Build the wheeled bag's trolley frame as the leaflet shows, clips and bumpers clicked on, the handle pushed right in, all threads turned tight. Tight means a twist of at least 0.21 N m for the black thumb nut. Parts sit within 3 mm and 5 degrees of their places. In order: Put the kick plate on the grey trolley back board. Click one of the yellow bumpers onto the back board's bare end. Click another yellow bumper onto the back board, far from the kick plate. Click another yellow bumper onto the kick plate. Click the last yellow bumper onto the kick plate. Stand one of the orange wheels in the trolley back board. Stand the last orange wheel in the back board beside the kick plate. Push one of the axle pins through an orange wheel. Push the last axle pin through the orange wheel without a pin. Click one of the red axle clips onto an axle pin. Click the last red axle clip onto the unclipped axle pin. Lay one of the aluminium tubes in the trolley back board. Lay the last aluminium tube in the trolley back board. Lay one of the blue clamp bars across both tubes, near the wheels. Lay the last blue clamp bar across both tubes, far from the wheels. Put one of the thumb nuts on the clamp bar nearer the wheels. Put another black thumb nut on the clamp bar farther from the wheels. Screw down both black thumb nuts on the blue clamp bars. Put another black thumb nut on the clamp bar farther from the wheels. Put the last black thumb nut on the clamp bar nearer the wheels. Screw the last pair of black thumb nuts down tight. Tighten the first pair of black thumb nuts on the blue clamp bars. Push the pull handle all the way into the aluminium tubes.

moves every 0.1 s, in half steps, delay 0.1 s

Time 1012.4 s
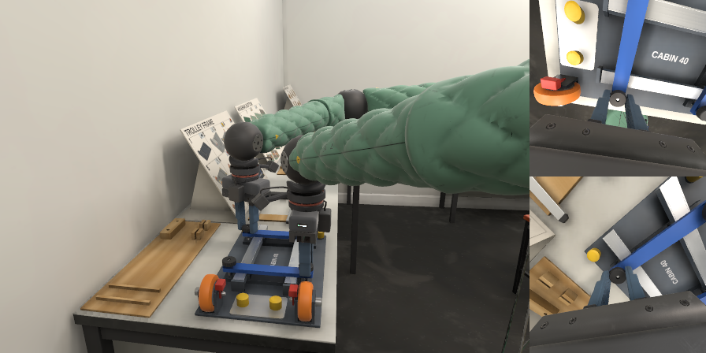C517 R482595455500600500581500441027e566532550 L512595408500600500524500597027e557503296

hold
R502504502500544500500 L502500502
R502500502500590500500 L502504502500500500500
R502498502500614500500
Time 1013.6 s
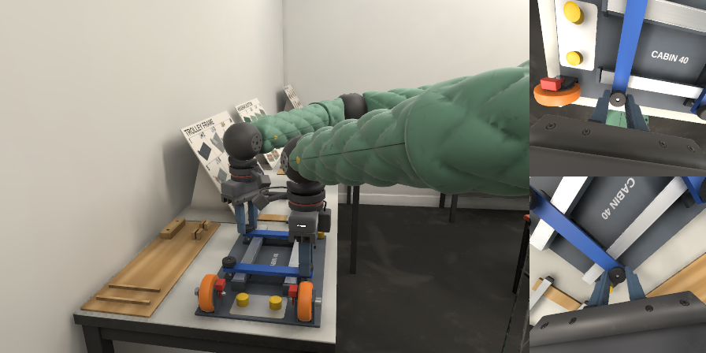C517 R482595455500600500424500436027e567535550 L512595408500600500524500597027e557503296

R502498502502612500500
R502496500502570500500
R502496500500528500500
hold
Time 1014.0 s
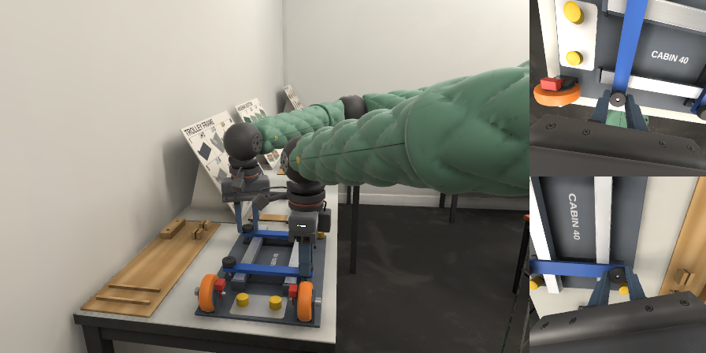C517 R482595455500600500400500491027e567537550 L512595408500600500524500597027e557503296

hold
R502496502500502500510
R502496502500502500509
hold
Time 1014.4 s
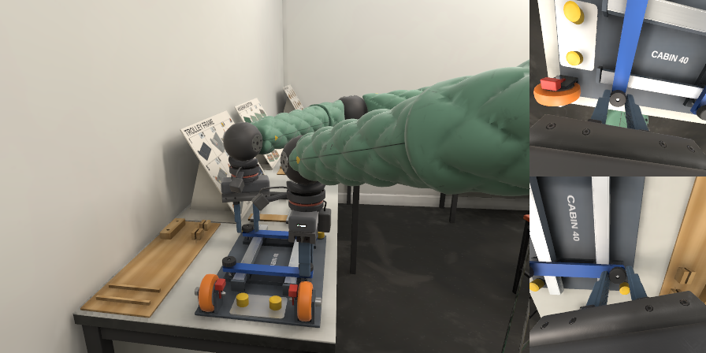C517 R482595455500600500400500493037e567537550 L512595408500600500524500597027e557503296

hold
R502494502
R502474506500498500500
R507454516500494500506
R518458555500478500500
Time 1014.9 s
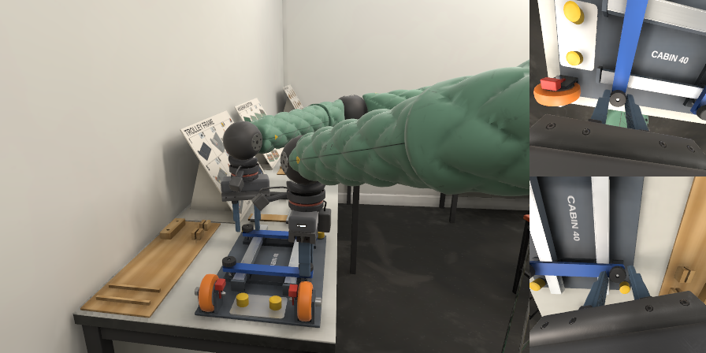C517 R482593455501600500400501493036e567536550 L512595408500600500524500597027e557503296

R532480597500460500500
R542496624500444498500
R544502624500440498500
R542506626500436498500
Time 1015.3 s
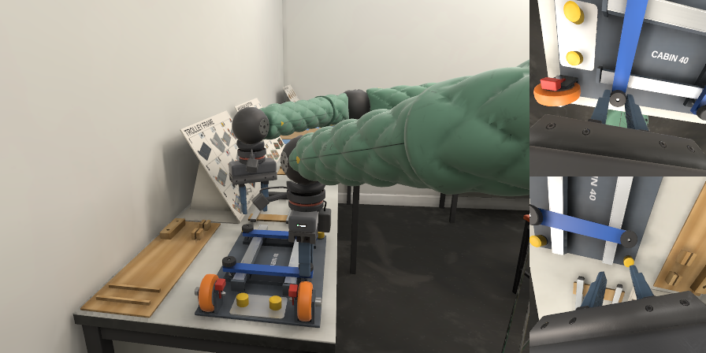C517 R487588472500600500405501468042e574533564 L512595408500600500524500597027e557503296

R542506624500436498500
R542506624502436498500
R542504624502438498500
R542504624502438498500
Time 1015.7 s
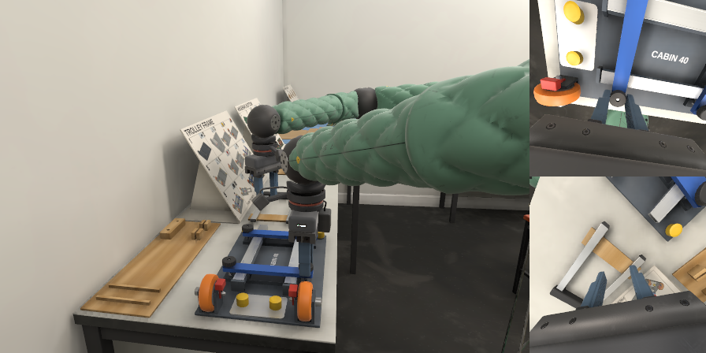C517 R497590501501600502434502425042e592533588 L512595408500600500524500597027e558503296

R542504624500438498500e567492565
R539504618500442500500
R535504609502452500500
R525514579502468500500
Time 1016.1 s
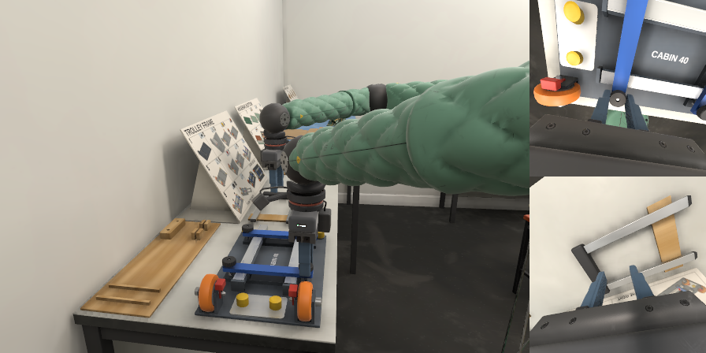C517 R503591523501600502466502406042e604531599 L512595408500600500524500597027e558504296

R516524545
R507518516500496500500
R502508504
hold
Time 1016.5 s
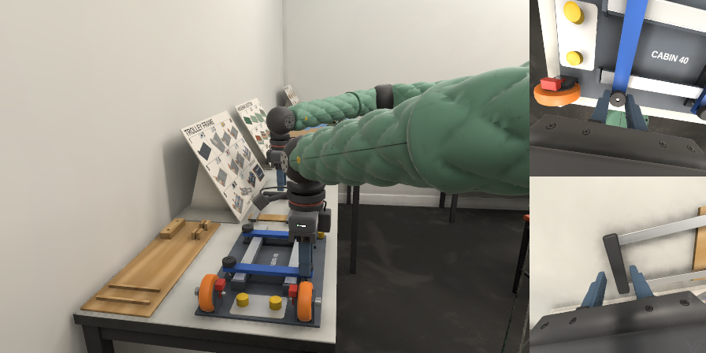C517 R507595534501600503480503402042e611532604 L512595408500600500524500597027e558504295

hold
hold
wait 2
R500496498
hold
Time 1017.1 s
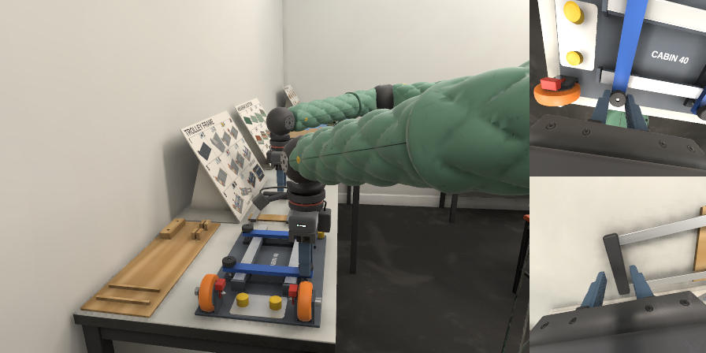C517 R507595534500600503480503402042e611532604 L512595408500600500524500597027e558504296

hold
hold
R502512500
R502526500500498500500
R502534500
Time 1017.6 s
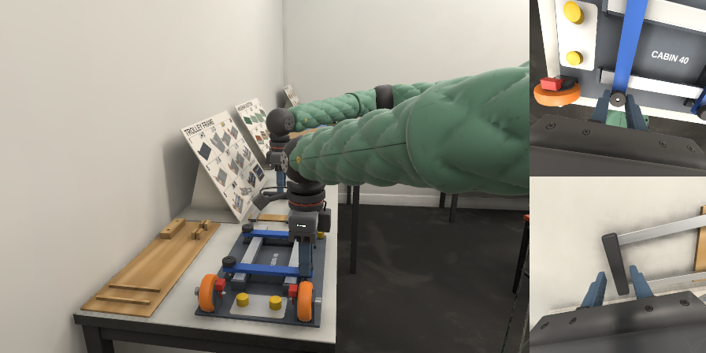C517 R507597534501600503480503402042e611533604 L512595408500600500524500597027e558504296

R502530500
R502522500
R502512500
hold
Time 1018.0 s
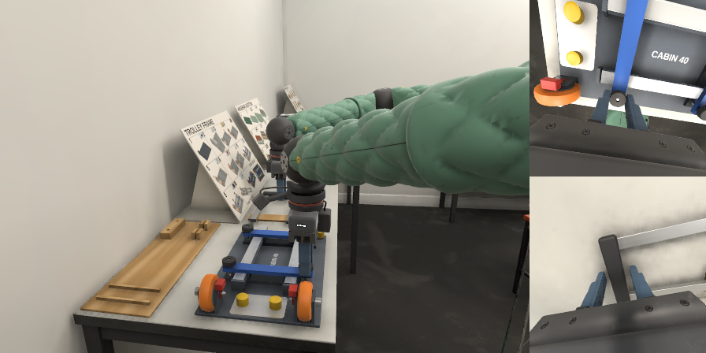C517 R507603534501600503481503402042e611536604 L512595408500600500524500597027e558504296

hold
R502496500500500500460
R502496500500500500460
R500496500500500500460
R500498500500500500466
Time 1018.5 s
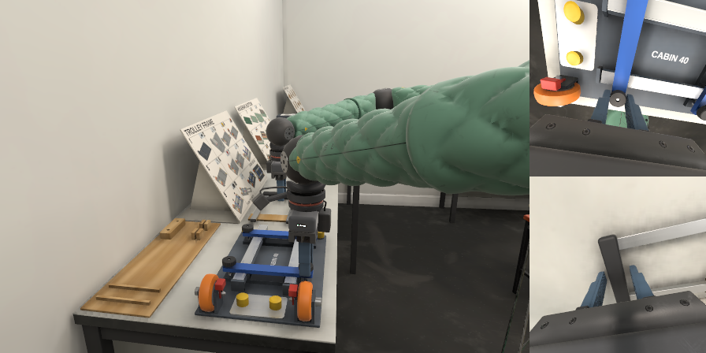C517 R507603534501600503481503402033e611536604 L512595408500600500524500597027e558504296

R502498500
hold
R504494498
R506476492
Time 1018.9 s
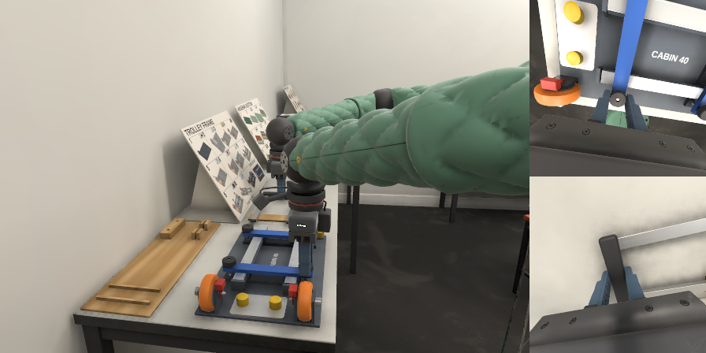C517 R507603534501600503481503402025e611536604 L512595408500600500524500597027e558504296

R513460481500500500500
R528462451496500500500
R543482430496500500500
R537504438496500500500e485506489
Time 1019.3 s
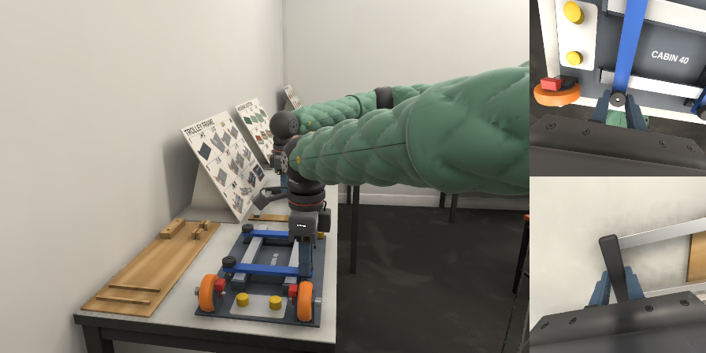C517 R511598527501600502481502402025e611534604 L512595408500600500524500597027e558504296

R524516461e490512490
R509514486e492512492
R504508496
hold
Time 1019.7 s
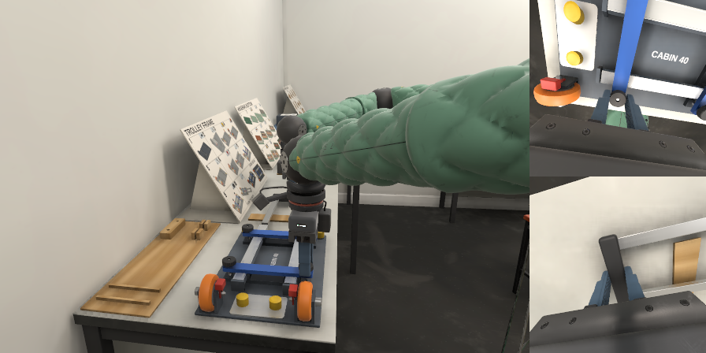C517 R515600520501600501481501402025e610535603 L512595408500600500524500597027e557503296

R502496500
R502496500498500502500
R502496500
hold
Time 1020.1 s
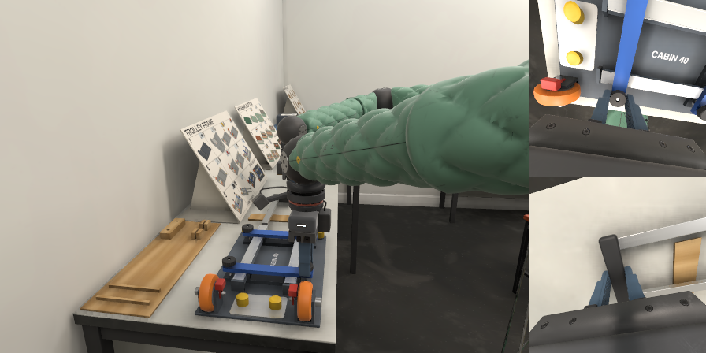C517 R515601520500600500481500402025e610535603 L512595408500600500524500597027e558504296

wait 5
R502496496
R504496494
R502498492
R500498490
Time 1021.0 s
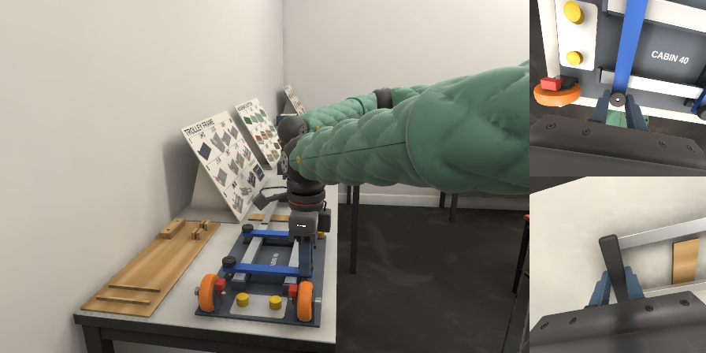C517 R515601520500600500481500402025e610536603 L512595408500600500524500597027e558504296

R499496486
R499496484
R499496488
hold
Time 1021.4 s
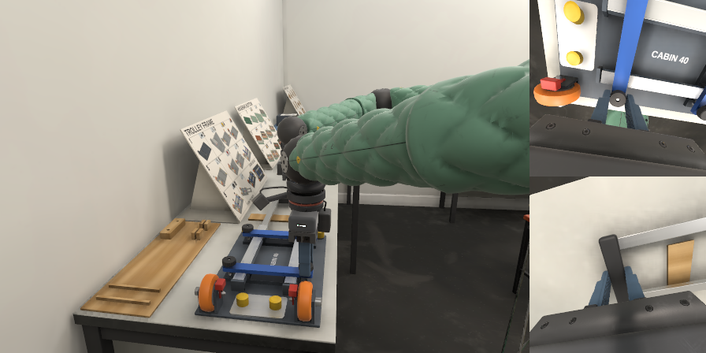C517 R514601517500600500481500402025e608536602 L512595408500600500524500597027e558504296

hold
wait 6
R499496484
R495496466
R490496444
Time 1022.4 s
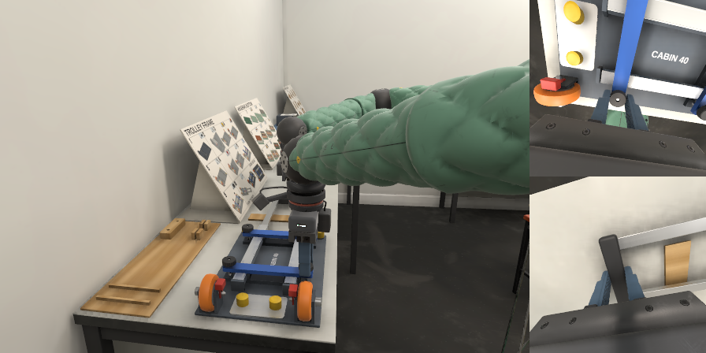C517 R514601516500600500481500402025e607536601 L512595408500600500524500597027e558504296

R487496435
R487496423
R486496421
R486496419e441508441
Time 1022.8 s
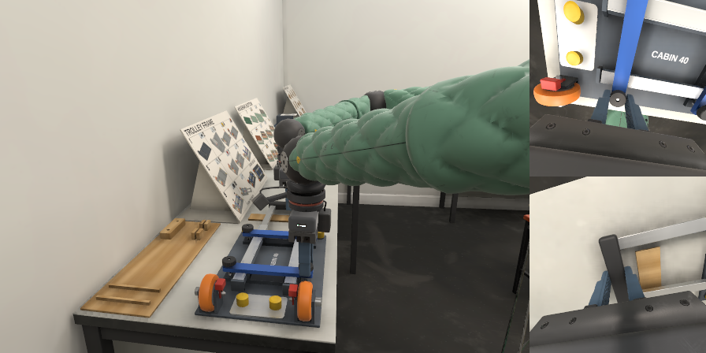C517 R511601503500600500481500402025e599537594 L512595408500600500524500597027e558504296

R484498419e443504440
R484496419
R486496421
R487496429
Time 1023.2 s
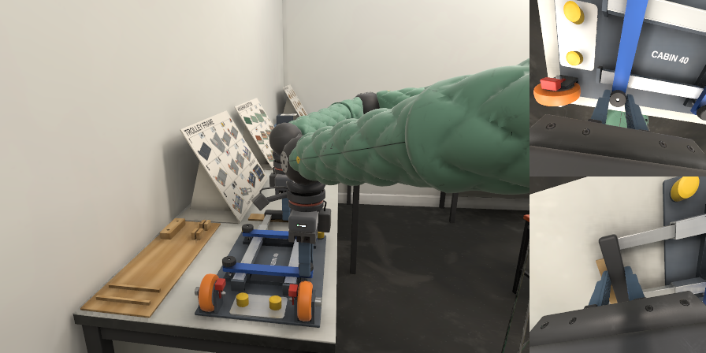C517 R508601486500600500481500402025e588538583 L512595408500600500524500597027e557503296

R489496436
R492496452
R495496468
R497496478
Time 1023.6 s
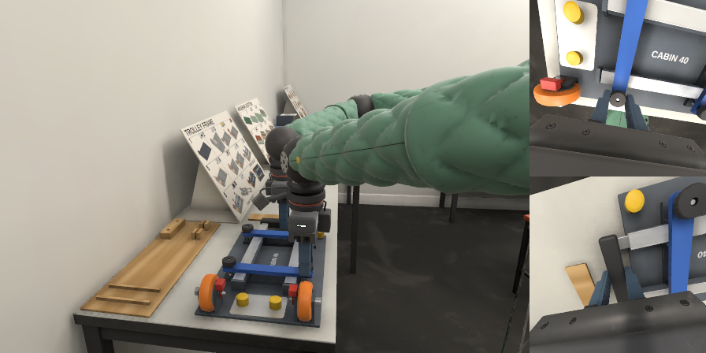C517 R505601473500600500481500402025e581538574 L512595408500600500524500597027e557503296

R499496484
R500496492
hold
R502498494498502502500
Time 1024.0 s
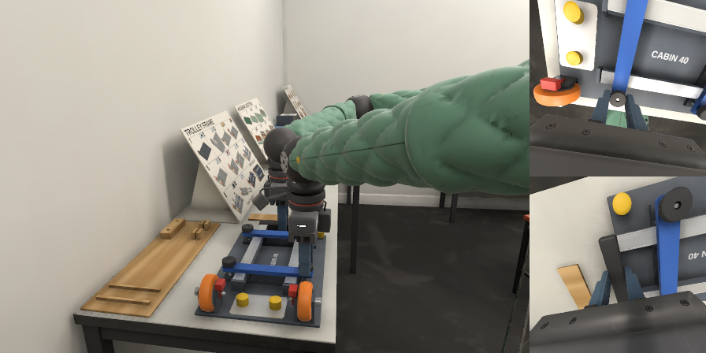C517 R505601470500600501481501402025e579539571 L512595408500600500524500597027e557503296

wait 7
R502498496 L502500502
R502498498500502500517 L502496502500500500510
L502496502500500500509
hold
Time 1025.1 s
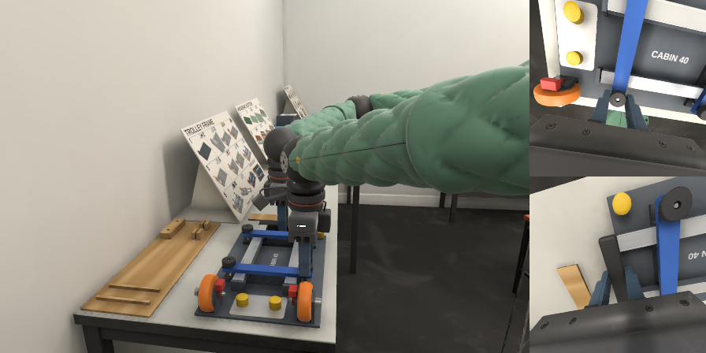C517 R504601469500600501481501402025e579539571 L512595408500600500524500597028e558503296

L504496502
hold
hold
hold
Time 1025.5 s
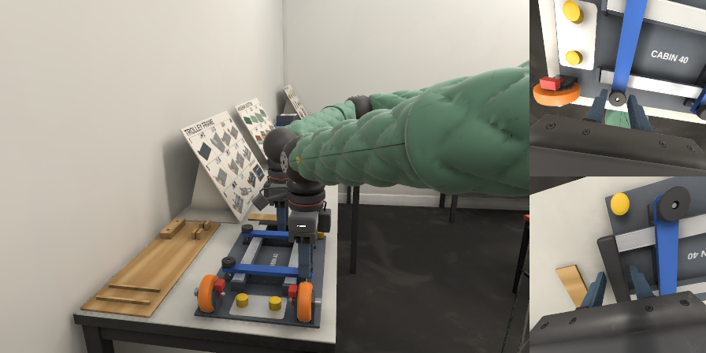C517 R504601469500600501480501402042e579539571 L512595408500600500524500597036e558503296

hold
R502494502 L502494502
R504472502 L502472500
R506444504 L504446496
R517416515 L511418477e521472479
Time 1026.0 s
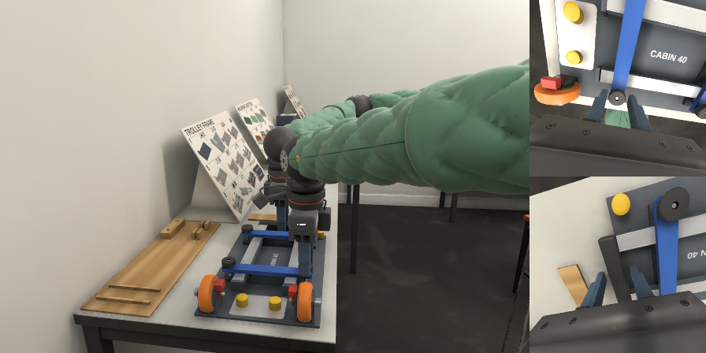C517 R504599469500600501480501402042e579538571 L512593408500600500524500597036e558503295

R531400531 L518404459e536470460
R540394542 L522398447e544472454
R542406542 L522408449500500500500e540482458
R532442535 L516442461
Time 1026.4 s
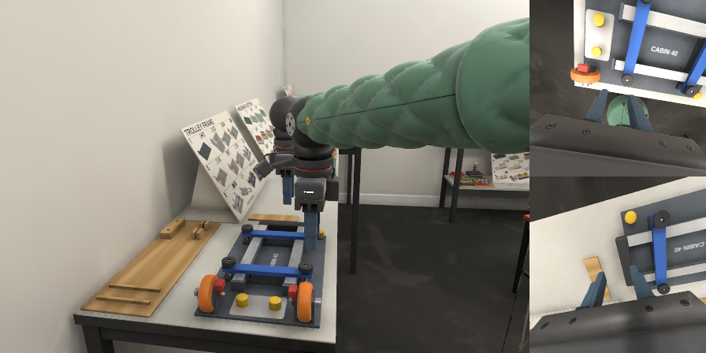C517 R510580474500600501480501402042e583529577 L515575401500600500524500597036e566496287

R521476525 L511476473
R511500512
R504502506 L500502496
L502500500
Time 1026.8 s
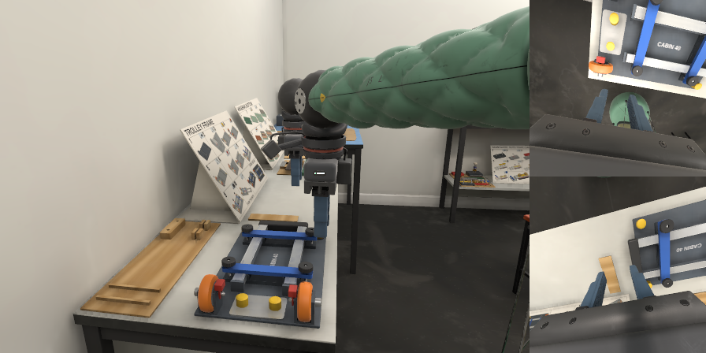C517 R514573479500600501480501402042e587525582 L517568395500600500524500597036e572495281

hold
hold
hold
hold
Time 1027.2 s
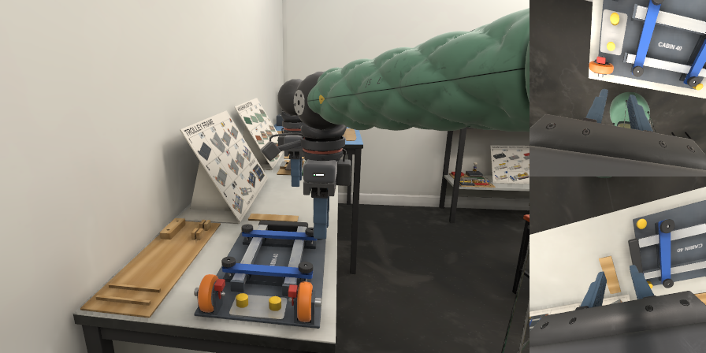C517 R514573479500600501480501402042e587525582 L517568394500600500524500597036e572496281

hold
R502498502
R502498504
hold
hold
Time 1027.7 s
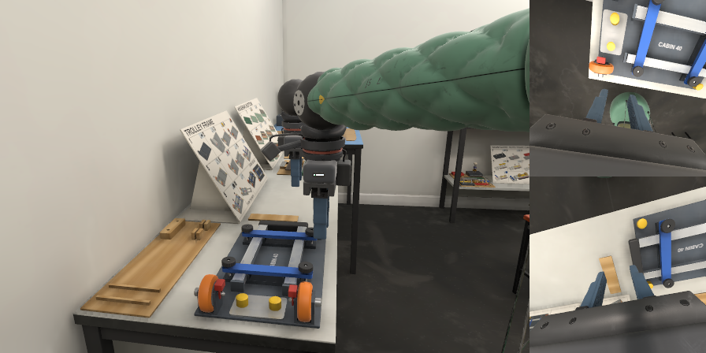C517 R514573480500600501480501402042e587526583 L517568394500600500524500597036e572496281

hold
hold
hold
hold
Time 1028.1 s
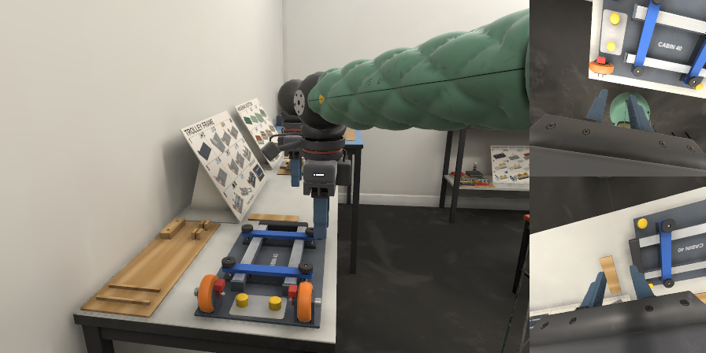C517 R514573480500600501480501402042e587526583 L517568394500600500524500597036e572496281

hold
hold
hold
hold
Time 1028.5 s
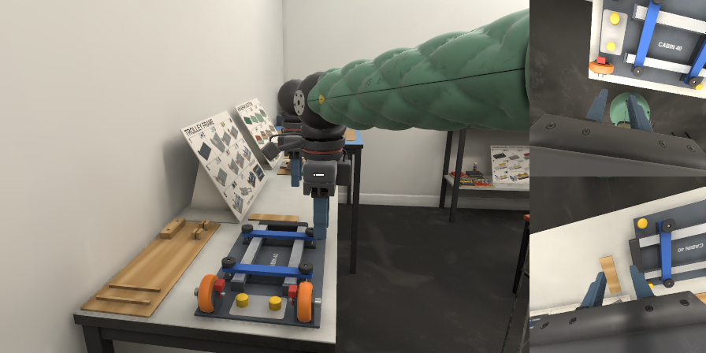C517 R514573480500600501480501402042e587526583 L517568394500600500524500597036e572496281

done
